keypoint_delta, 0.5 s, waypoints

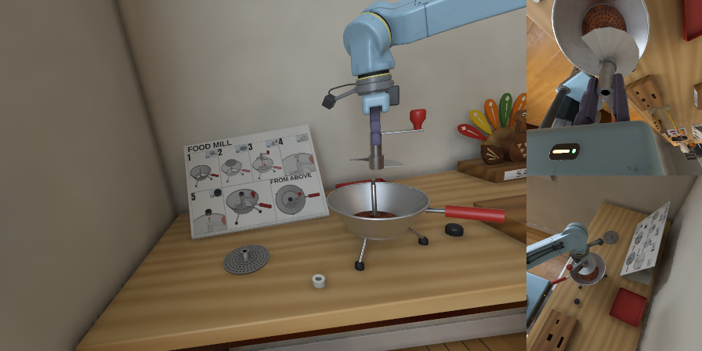R 223 93 503, 0 100 1, 38 -1 93, 21. Camera 338, -4 26 96, 99 17 0

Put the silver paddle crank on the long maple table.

R602550568507500505492501490
